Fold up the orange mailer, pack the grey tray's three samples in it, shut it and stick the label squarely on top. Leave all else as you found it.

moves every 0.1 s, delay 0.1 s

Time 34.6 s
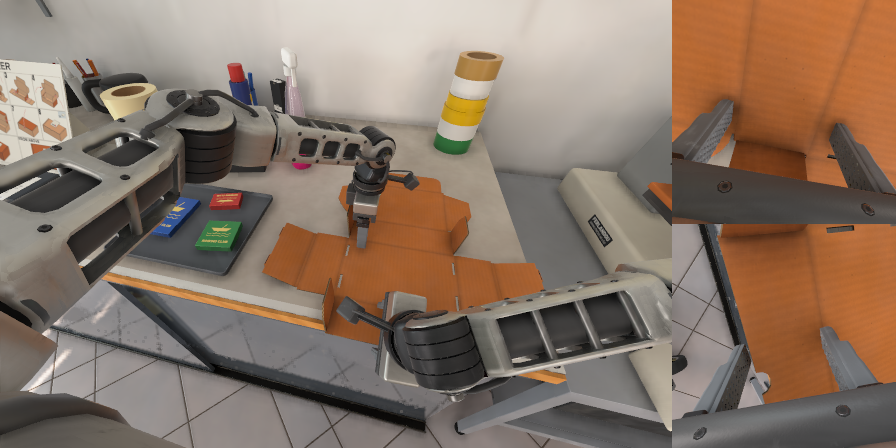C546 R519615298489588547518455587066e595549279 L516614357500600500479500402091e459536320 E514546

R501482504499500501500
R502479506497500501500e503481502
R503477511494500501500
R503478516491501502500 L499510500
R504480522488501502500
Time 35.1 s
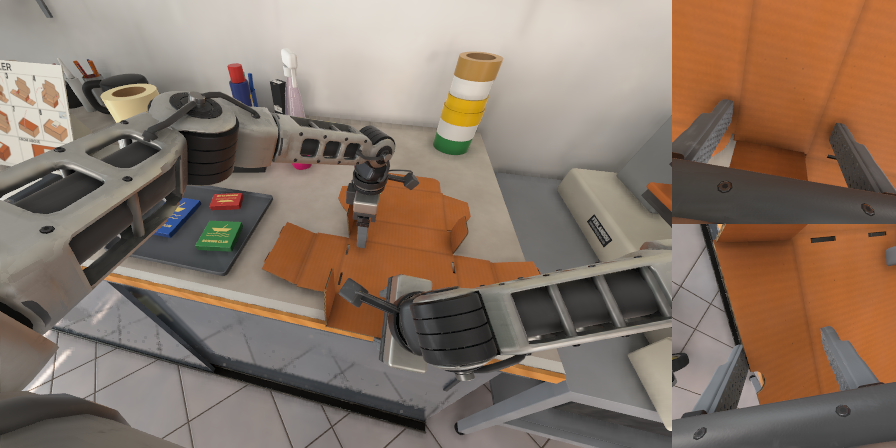C546 R520605300488591540519462591068e598540279 L516614357500600499479499402090e459536320 E514546

R505484527487501503500
R505490527487501504500
R503497519486501504463
R503507506486501504500
R505519497487500504500
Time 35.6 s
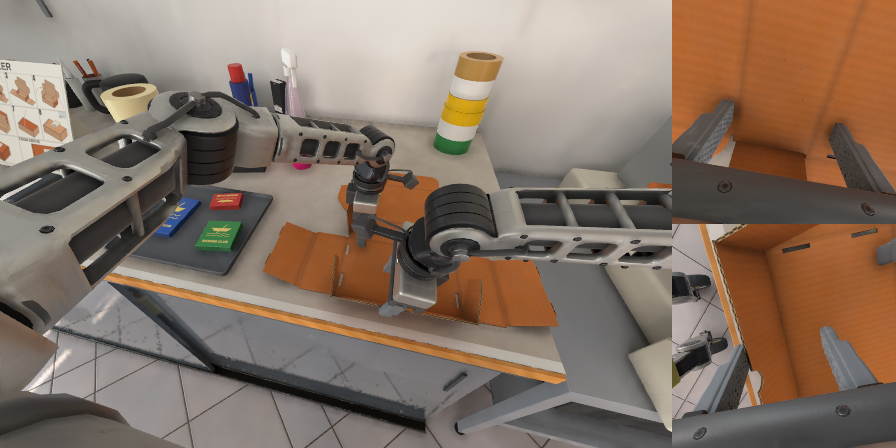C546 R521600308482597514521490597037e599536278 L516614357500600500479500402089e459536320 E514546

R505531497492500502500
R503536501497501500495
R501529502
R501516502500500500473
R501507502500500500500
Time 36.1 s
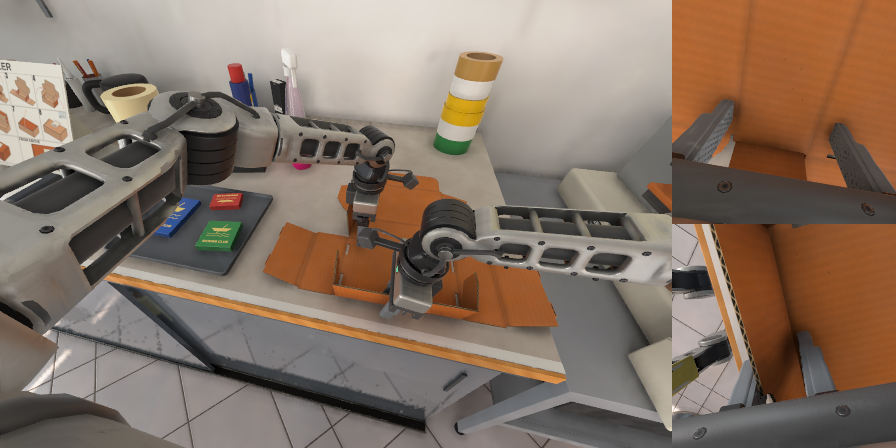C546 R523613307480598504521500598014e599544277 L516614357500600500479500402090e459536320 E514546

hold
hold
R500506496 L499499499
L496489500
L484486504
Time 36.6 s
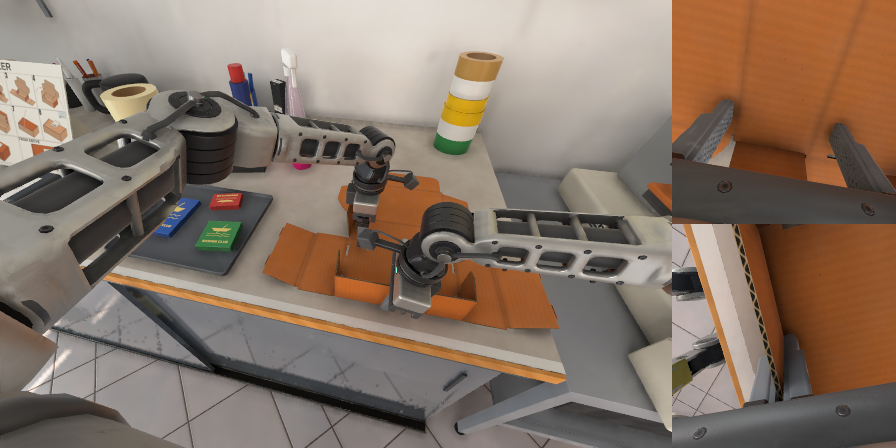C546 R523613308480598506521499598003e599543277 L516613356500600500479500402090e457534320 E514546

L472491505
L477497498
L490497491
L497492489
R500506498 L498487489
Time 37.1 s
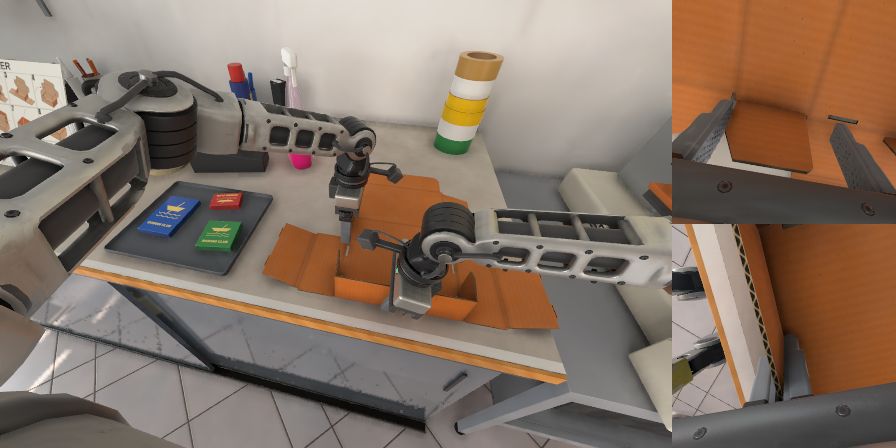C546 R522613307480598505520499598003e599544277 L507609355501600501479501402091e447530321 E514546

L497482486
L497480482498500501496
L496481478
L495484474498500501492
L494489472e487485497
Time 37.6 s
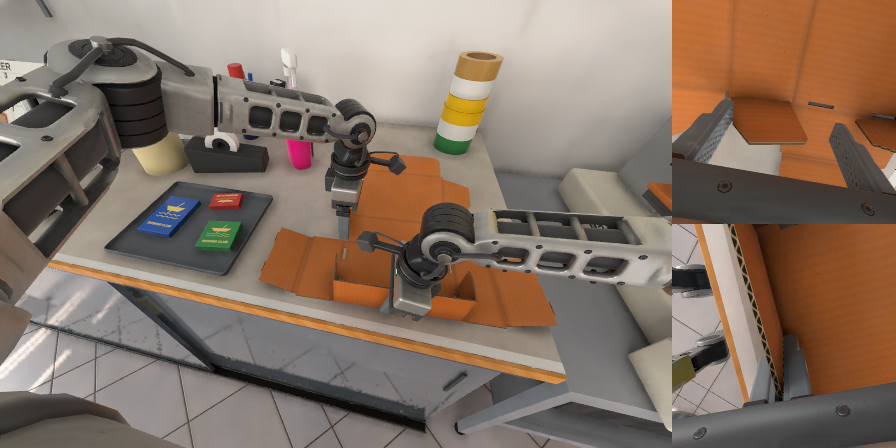C546 R522613307479598504519500598003e598544277 L505598348501600503479503402083e440522320 E514546

L494494472497500500493
L494500473
L494505475497500501493
L495509478
L496512482497500501500
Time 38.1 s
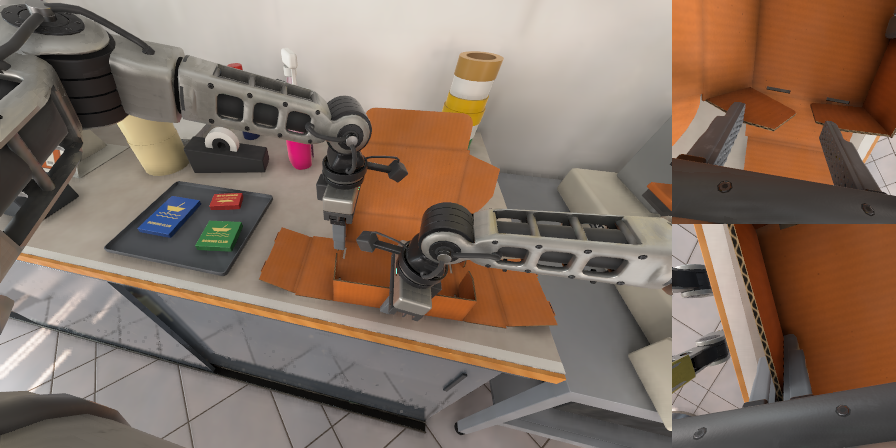C546 R522613307479598504519500598003e599544277 L503594335501600502479502402071e435518319 E514546

L497514488496500501500
L498515494494500501500
L499514498
L499513501
hold
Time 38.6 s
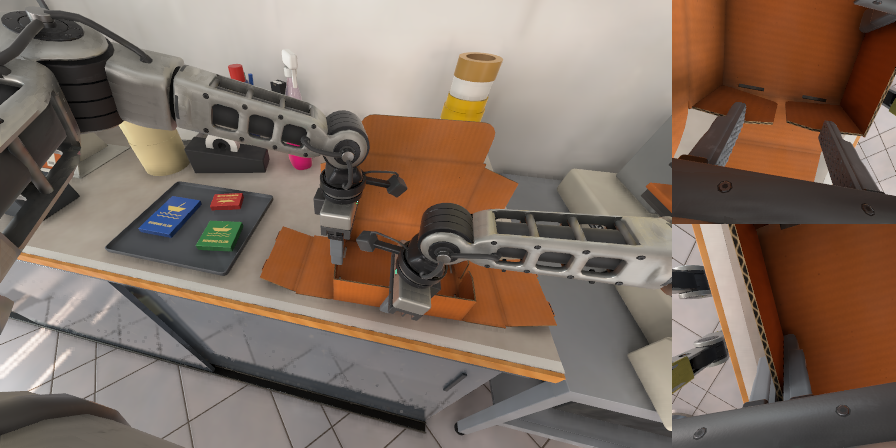C546 R522613308480598505520499598003e598544278 L502597330500600499478499402069e435519320 E514546

hold
R503502500499500500521
R505495499499499500500
R513479497
R520463497499500500500
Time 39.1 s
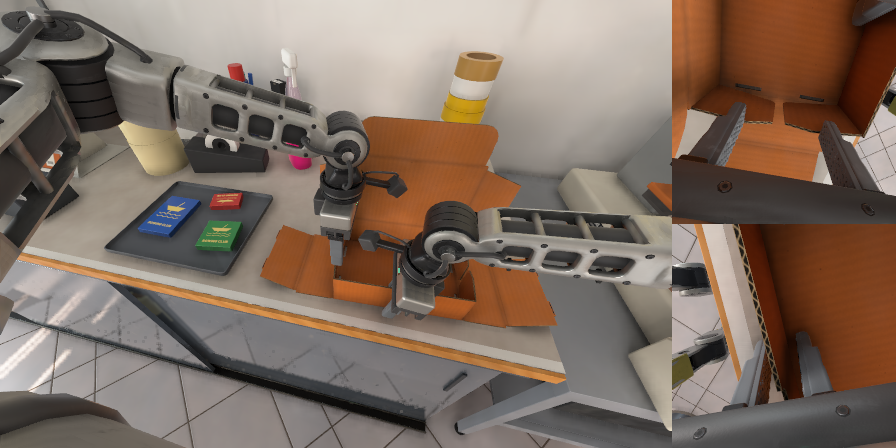C546 R525609306480598504518500598024e601541276 L502597330500600498478498402069e434519320 E514546

R524457497e521471485
R525459497499501500500e521475482
R531470499498508502500e524484475
R538483501497516503496
R544494502495523505500
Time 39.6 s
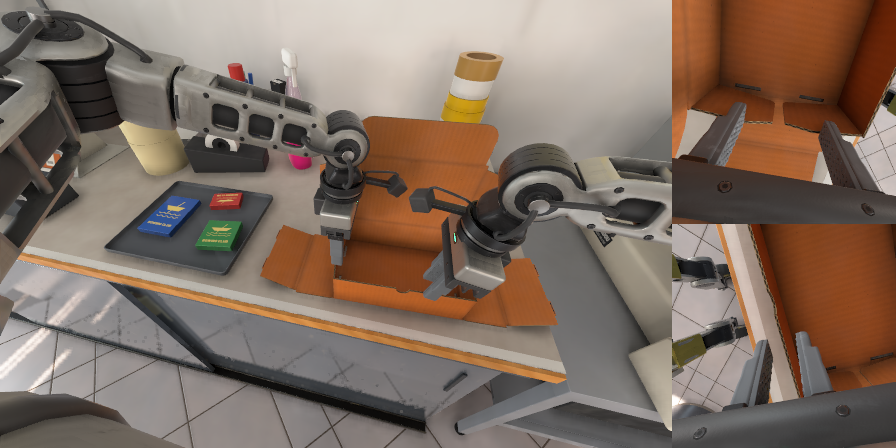C546 R541590305478597505530502595022e614530264 L502596330500600498478498402069e434519320 E514546

R547501503495528506495
R549504504495530506500
R550504505495530506500
R550504505495530505500
R549505504495530505495
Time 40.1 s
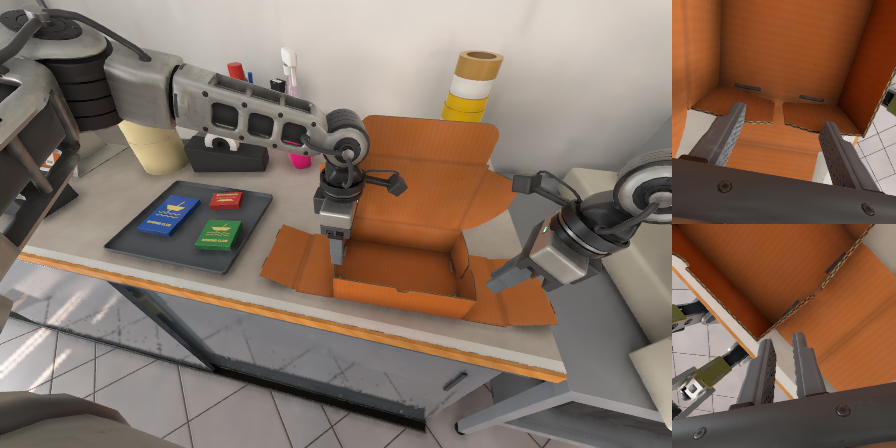C546 R568591306471595511575516564017e625532242 L502596330500600498478498402069e434519320 E514546

R549505504495529506500e508497469
R549505505495529506497
R545508505496528507500
R540512505497526509500
R534515506498524510500
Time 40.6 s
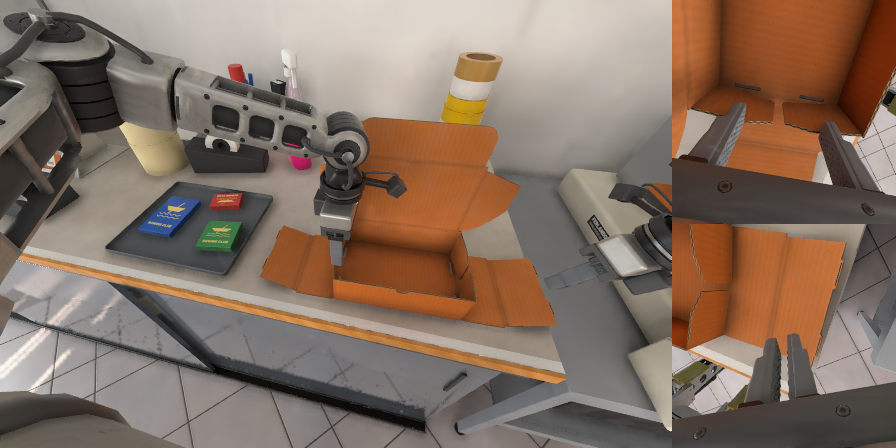C546 R593595308466592521594532515008e628533228 L502597330500600498478498402069e434519320 E514546

R529519507500522511492
R524522508501520513500
R521521508501518512500
R513513505500511507500
R505505502
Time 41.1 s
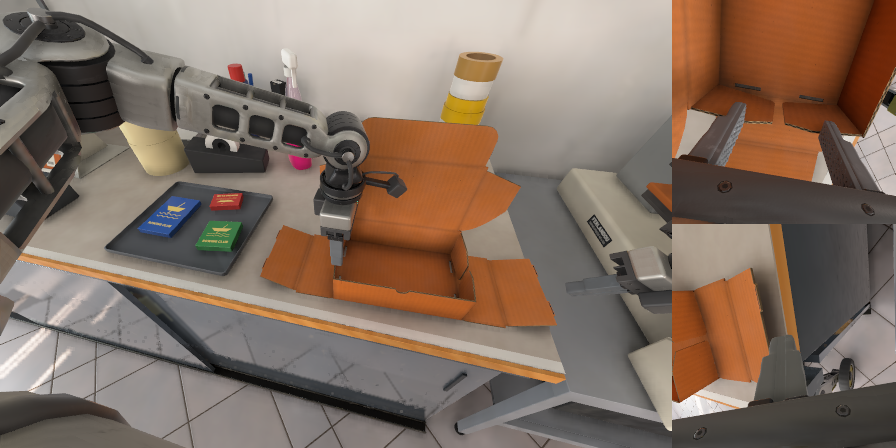C546 R605604311457584534585550484000e628536224 L502597330500600498478498402069e434519320 E514546

R501502502500500500500
hold
hold
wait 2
R499501502
R499501503
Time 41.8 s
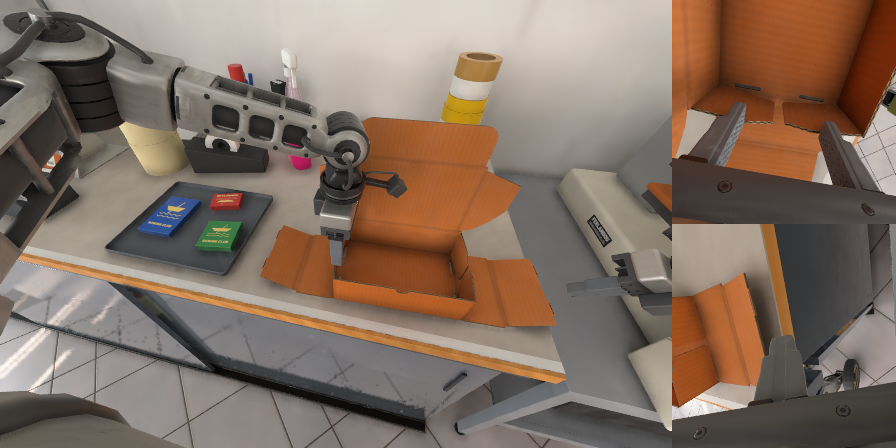C546 R605605311457584534585550484000e628536224 L502597330500600498478498402069e435519320 E514546

hold
hold
hold
R493511506
R485519510
R478514510
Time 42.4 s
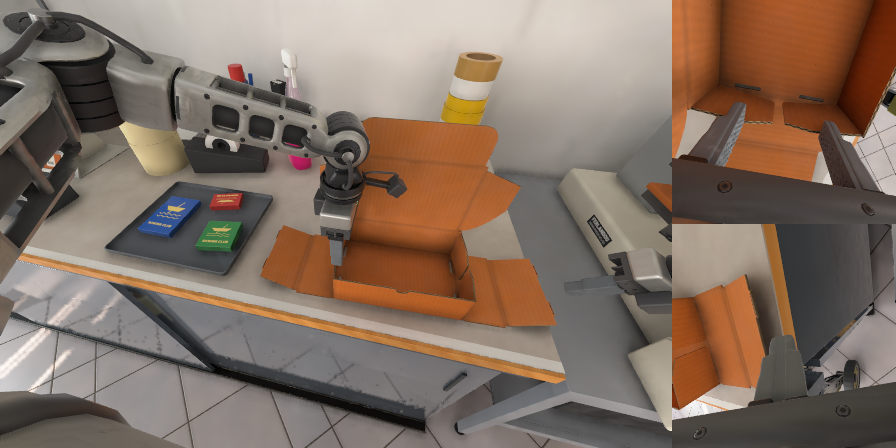C546 R603607312457584534585550484000e628538227 L502597330500600498478498402069e434519320 E514546

R476502509
R478490507
R480481505500500500510
R482476505500500500507
R483475505500500501511
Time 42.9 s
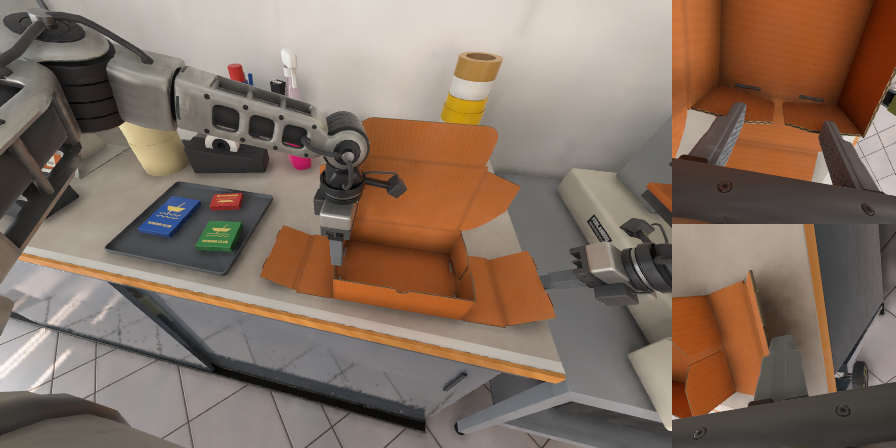C546 R592603316457584534585550484010e627537229 L502597330500600498478498402069e434519320 E514546

R481476505
R479477506500500500522
R477480506e499492510
R475483507500500500537
R472489507
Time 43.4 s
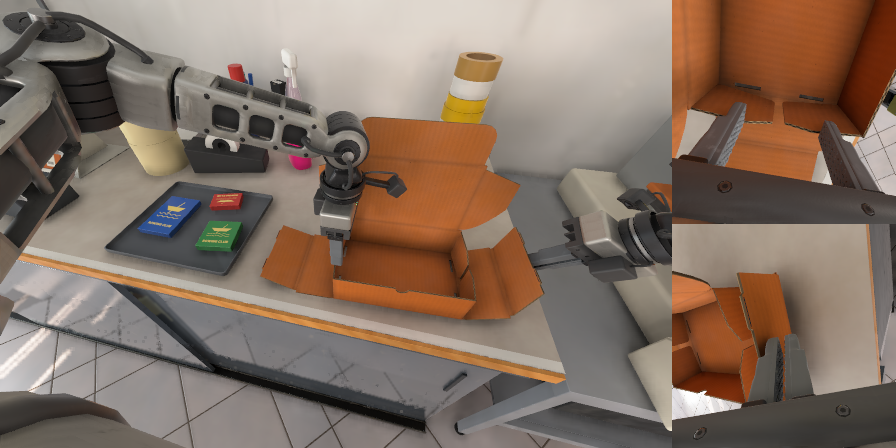C546 R581590318457584535585550484034e627533233 L502597330500600498479498402069e434519320 E514546

R470495508500500501514
R470500508
R471503507499500500511
R471509507
R473515507
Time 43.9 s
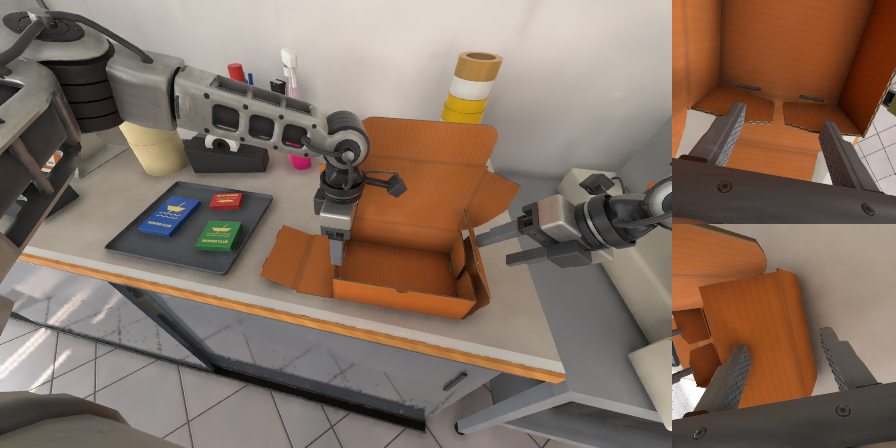C546 R563589321457583535585550484066e625533243 L502597330500600498479498402069e434519320 E514546

R479523505
R486527503500500499493
R493527502498499493500e494502515
R498523501497499487489
R502517501497500484500
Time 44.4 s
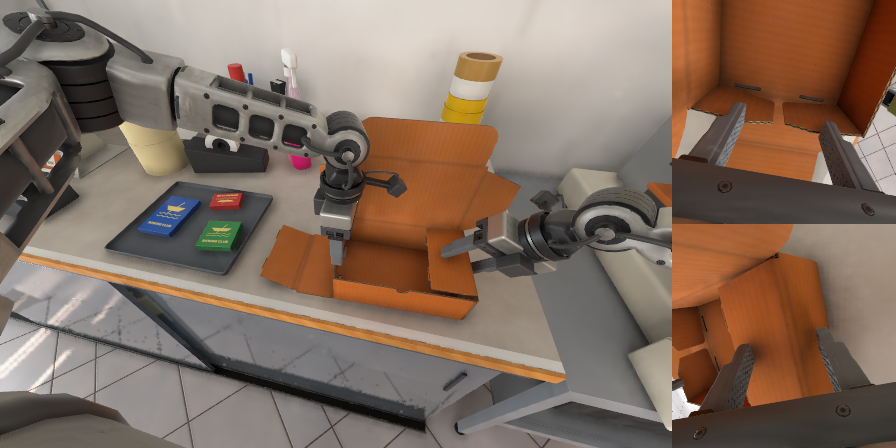C546 R556601322462586533588545484051e621536252 L502597330500600498479498402069e435519320 E514546

R504514501496500482494
R504510501496500482500
R504508501496500482495
R503507501496500482500
R502508502497500484497
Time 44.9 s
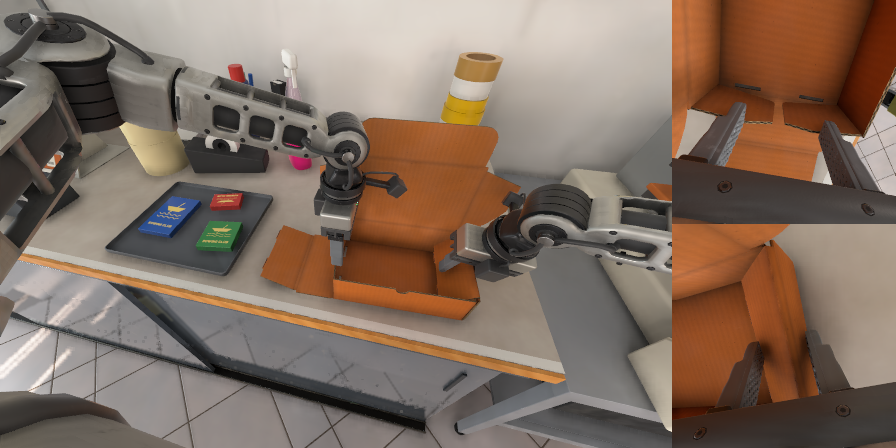C546 R557606322493596527598513482040e614534264 L502597330500600498478498402069e435520320 E514546

R501514502498500490500e487501516
R502518501499500496481e494504507
R505514500e500503500
R504508500500500501490
R506506500499500501490
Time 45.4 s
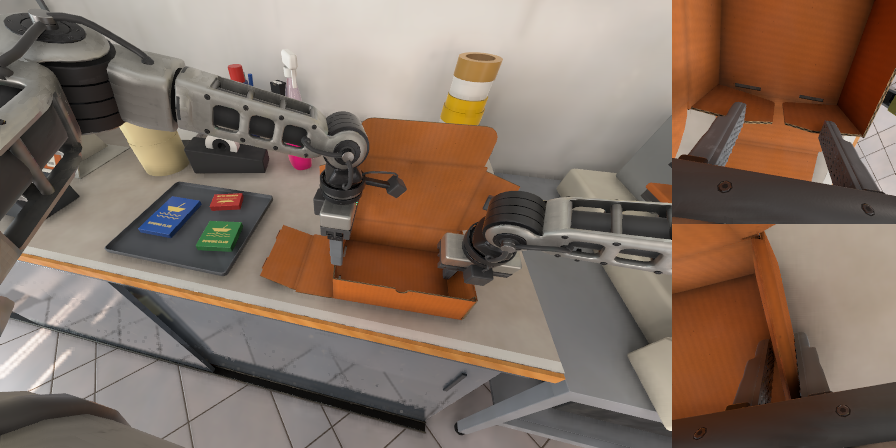C546 R559611322505596526598500482016e611534268 L502597330500600498479498402069e435519320 E514546

R507505500499500501493
R506504500499500500494
R505504500499500500495
R504503500499500500495
hold
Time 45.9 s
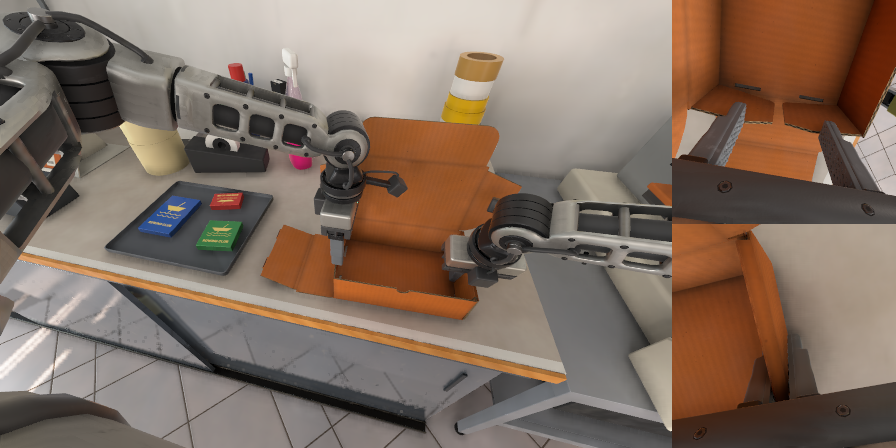C546 R560611322505597526598500482009e612534267 L502597330500600498478498402069e435519320 E514546

hold
hold
R504503500
R504503501501500500506
R503502502506500500500
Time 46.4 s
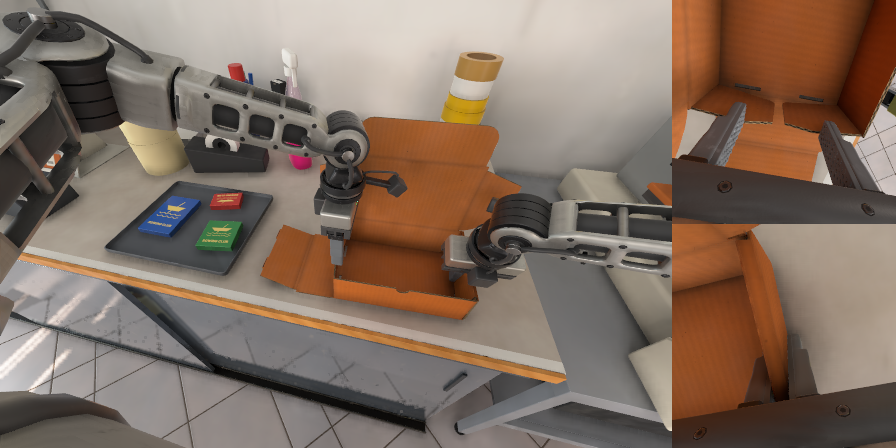C546 R560611322505597526598500482009e612534267 L502597330500600498478498402069e435519320 E514546

R502502504511500499500
R501501505512500498500
R501502505510500498500
R502507504
R503513503503500498500
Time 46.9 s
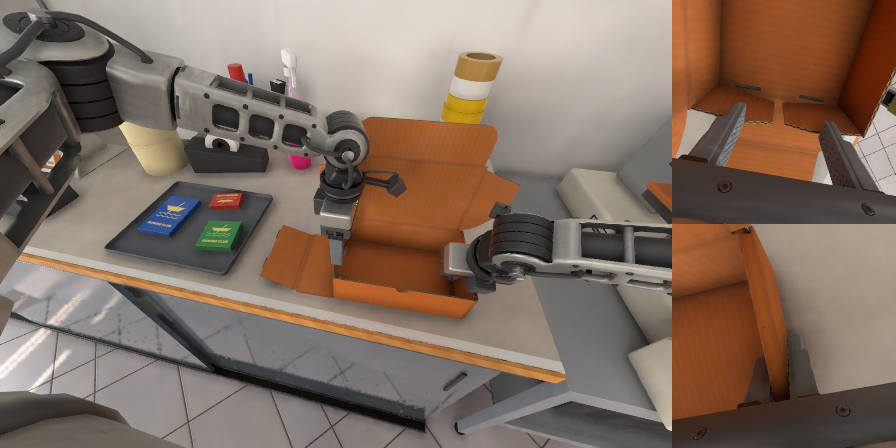C546 R560611323507592539598500482009e613536265 L502597330500600498479498402069e435519320 E514546

R504518503
R504522503502500497500
hold
R504519503502500498506
hold
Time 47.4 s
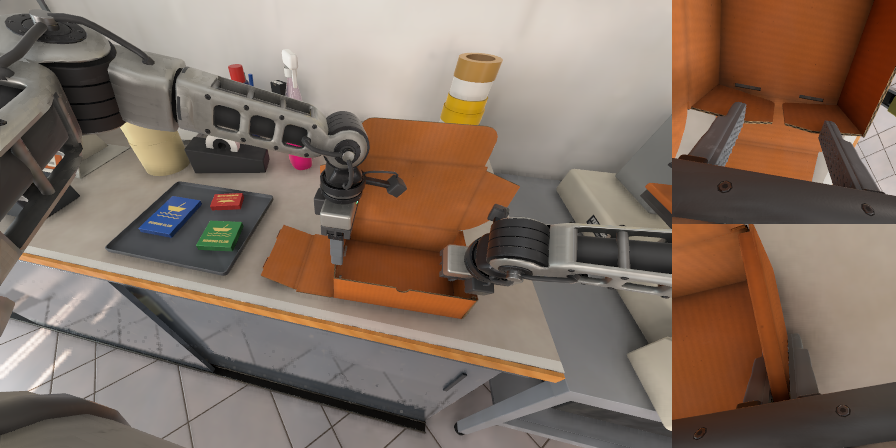C545 R560612323508592539598499482010e613537266 L502597331500600498479498402069e435520320 E514546

hold
R504519503
hold
hold
hold
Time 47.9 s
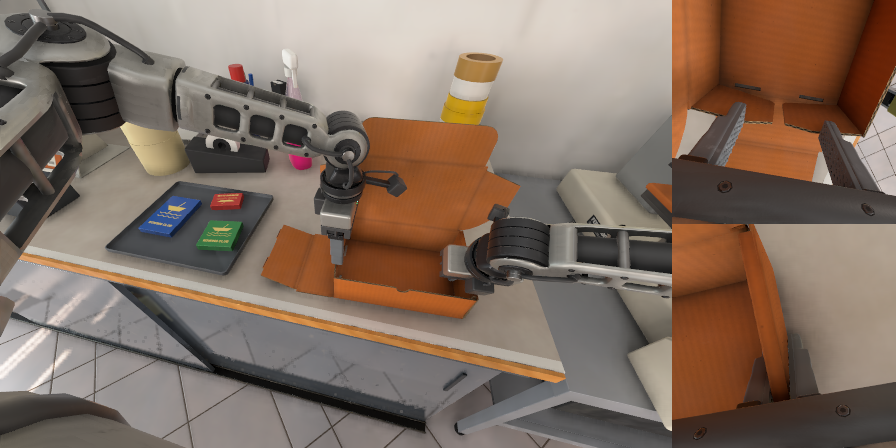C545 R560612323508592539598499482010e613537266 L502597331500600498479498402069e435520320 E514546

hold
R503515503503501498490 L495499501500497500500
R503512503 L489489501501493499491
R503510503 L484487502500486496500
L480492503499478493481
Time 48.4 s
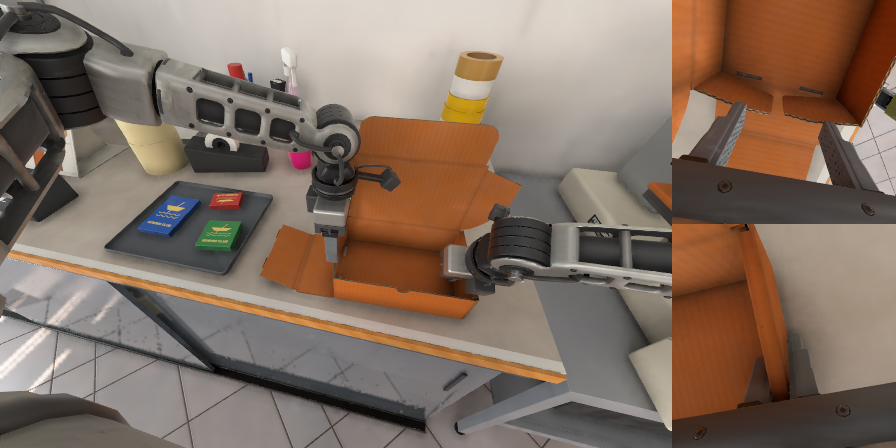C546 R560612322508592539598499482009e613536265 L497593330503600499490500401060e428517318 E514546

R502510504 L476498504498473492500
L475501504497472491490e461502485
L475502504496472490500
L474502505497471491489
L474502505497471491500
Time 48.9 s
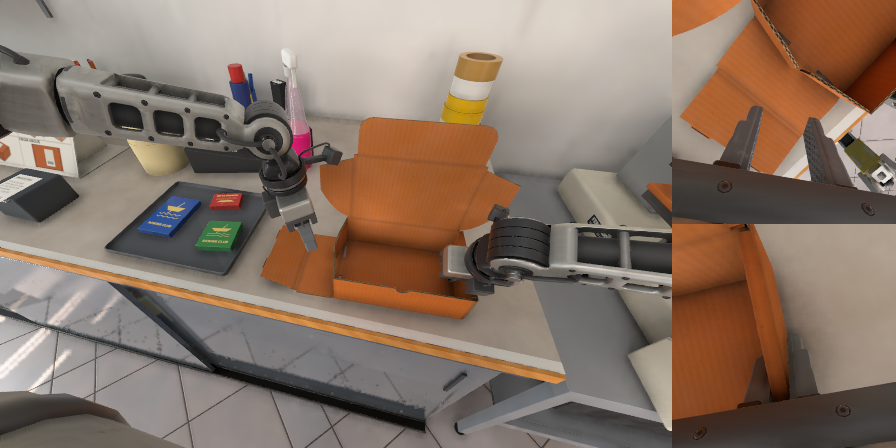C546 R560612323508592539598499482009e613537265 L483593332521598501542492409029e406520309 E514546

L475502506497472491490
L474502506497472491500
L474503506496472491492
L475506507496473490500
L477510508495475489497
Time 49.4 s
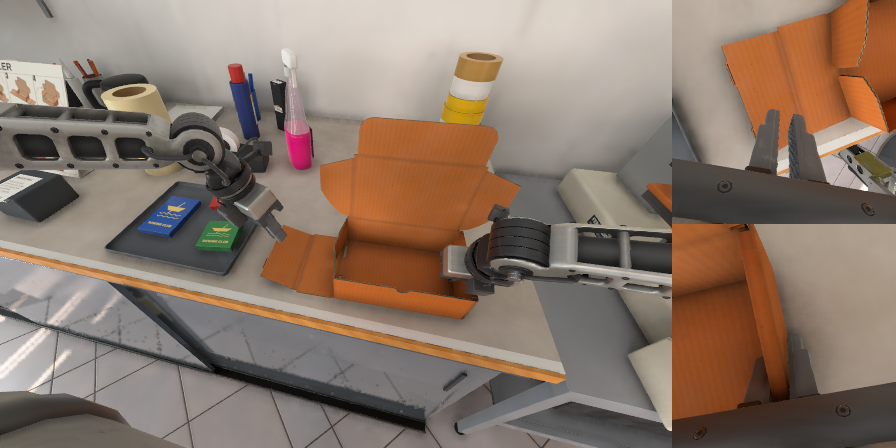C546 R560612323508592539598499482009e613537265 L469594334536593511579476444011e389525294 E514546

L478514509494477489500
L479518510493480488495
L481522510493482487500
L483522510493483488500
L489514507496490493500
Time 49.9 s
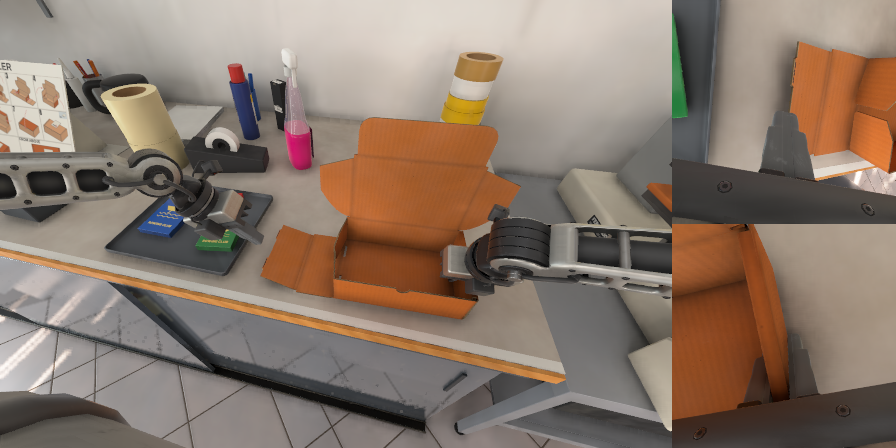C546 R560612323508592539598499482009e613537265 L457604339552584516585451483000e381531284 E514546

L496505504499497498500
hold
L501501501
L503503501
L510511503
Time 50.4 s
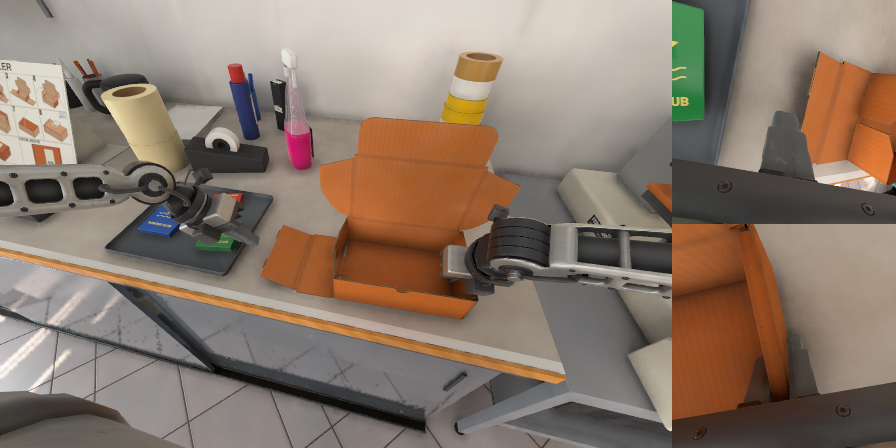C546 R560612323508592539598499482009e613537265 L457605339552584517585450484000e381531283 E514546

L517518504e511499520
L523513501
L525501500
L523490498
L521481498500500500510
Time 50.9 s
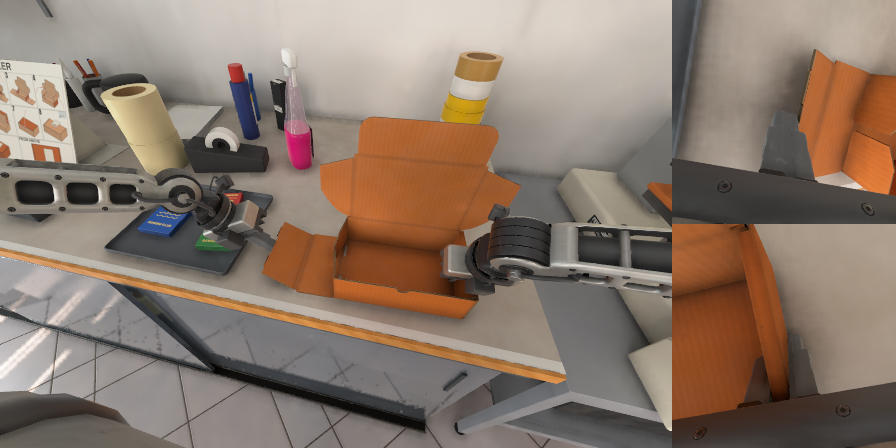C546 R560612323508592538598499482009e613537265 L468607339552584517585450484000e387530292 E514546

L519476497500500500507
L518475498499500500504
L519476498
L522477497500500500512
L524479497
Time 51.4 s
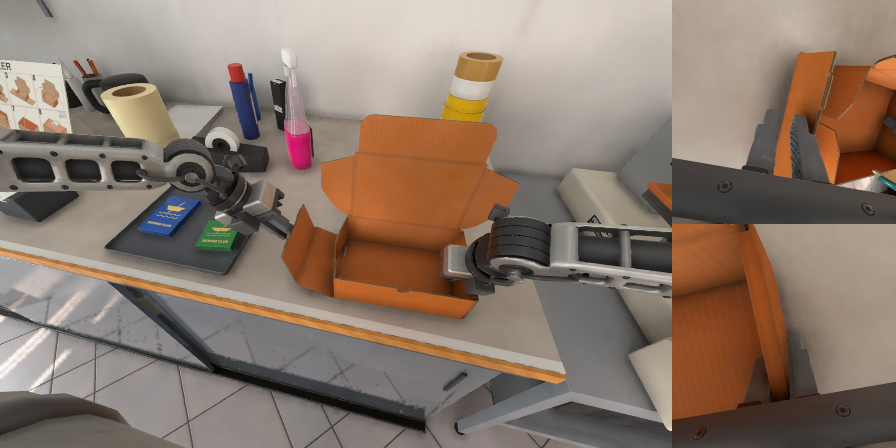C546 R560612323508592538598499482009e613537265 L479593337552584517585450484025e390526295 E514546

L525483497500500500516e513490513
L528489496e516489516
L530495496499500500514e519492518
L531499495e522496519
L530503496500500500510e523496518
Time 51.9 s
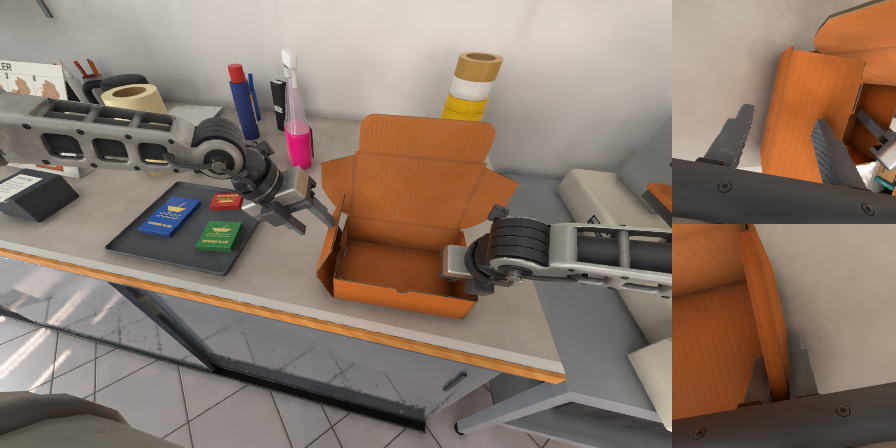C546 R560612323508592538598499482009e613537265 L494588334552584517585450484055e399522304 E514546

L530509496
L528515496
L521522497
L514527498500501501495
L508527499501501506500
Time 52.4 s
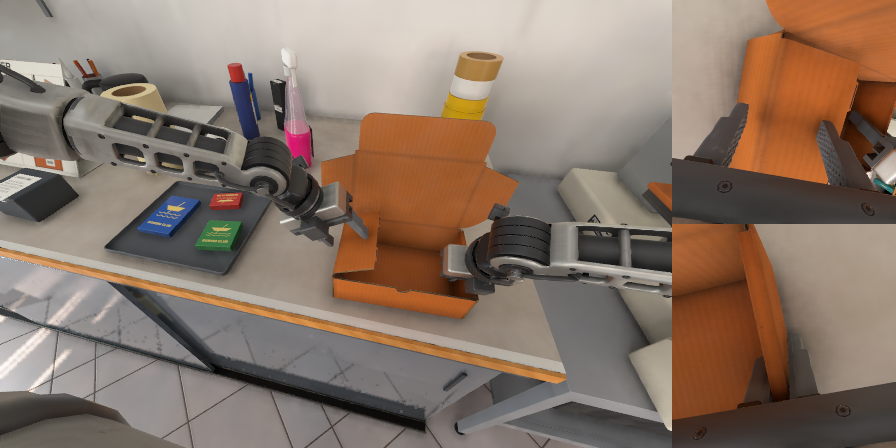C546 R560612323508592538598499482009e613536265 L507596332552584517585451484060e412525313 E514546

L502523500502500513491
L498517502503500517500e529493512
L498515502502500517492e532491511
L497511503503500517494
L499510502503500517496
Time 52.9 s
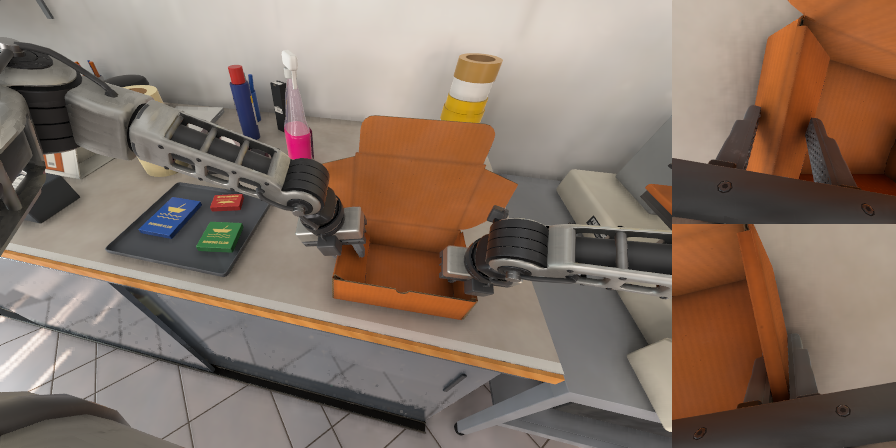C546 R560613323508592538598499482009e613537265 L506605332526594522596478482045e427523319 E514546

L499508502503500518500
L500508501503500516496
L499513501502500510497
L499518502500500503490
L496514502499500500482
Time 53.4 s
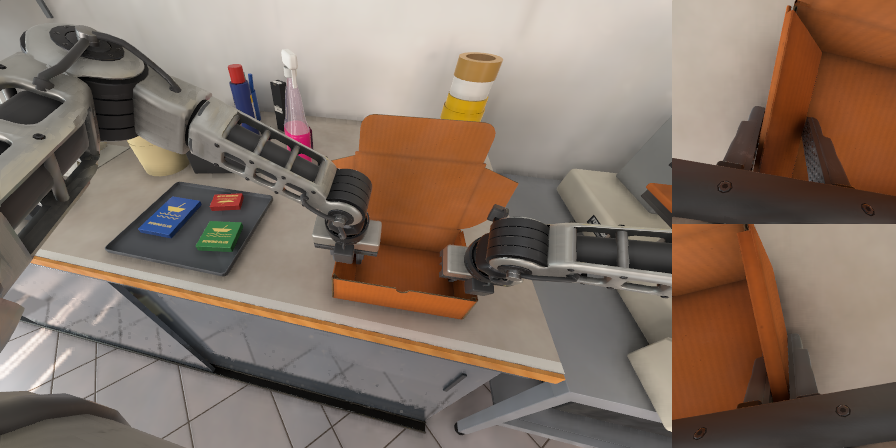C546 R560613323508592538598499482009e613537265 L505611332504597526598501482029e440523321 E514546

L493506503500500500463
L496503502
L498503501
hold
hold
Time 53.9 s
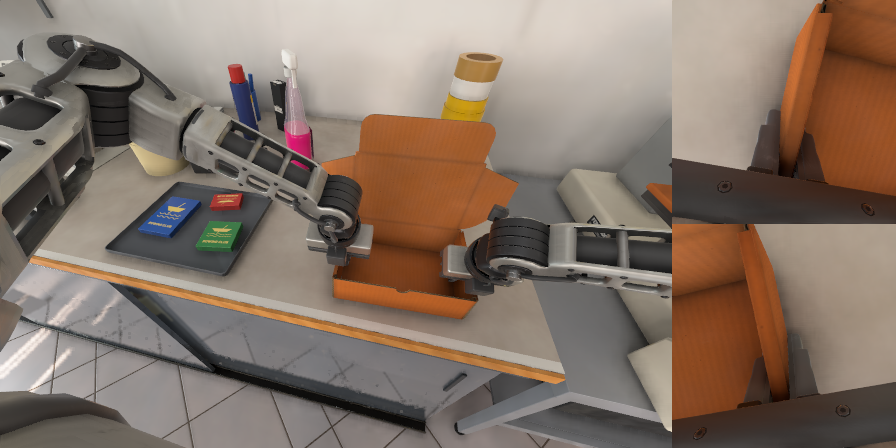C546 R560613323508592538598499482009e612537265 L502612333505596526598500482009e437524321 E514546

hold
hold
hold
L500501502504500499506e501497500
L500501504509500498500e501498500
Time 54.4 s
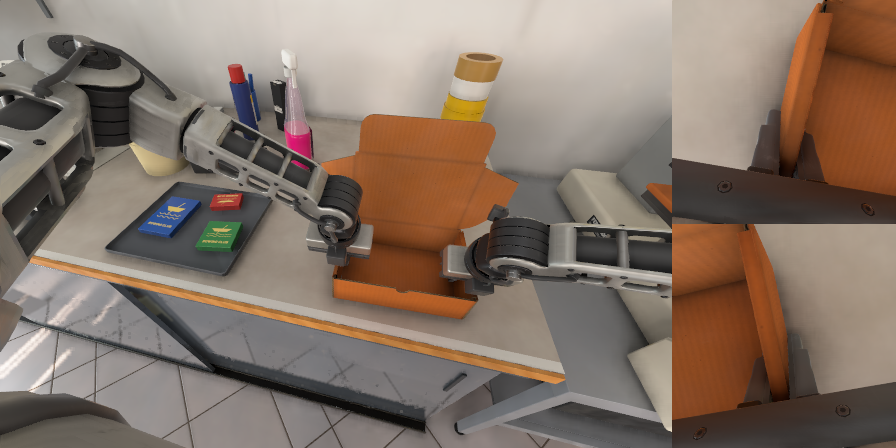C546 R560613323508592539598499482009e613537265 L502612333505596527598500482009e437523321 E514546

R502510503 L501500505513500497500e501499500
L501500506512500498500
L500504505507500499500
R502510503503500498500 L498510505504500500500
L497516505503500502500
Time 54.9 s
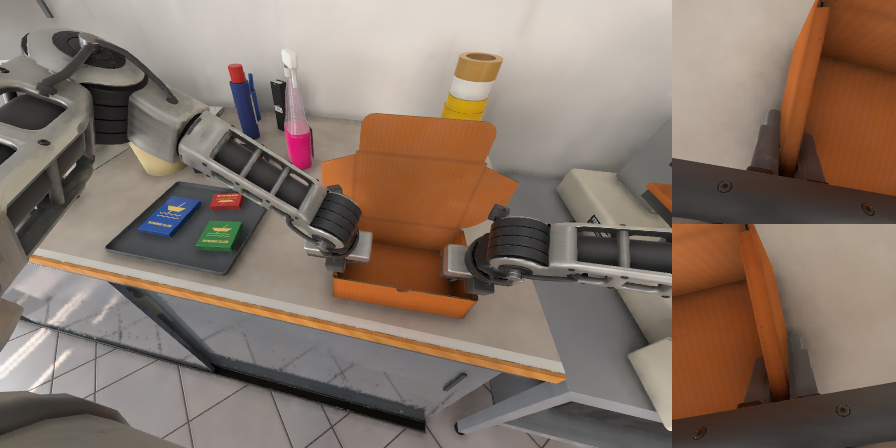C546 R560612323508592538598499482009e613537265 L503611334507592539598500482009e438523321 E514546

L496520505
L496521505503500502500
L496519505503501502506
hold
hold
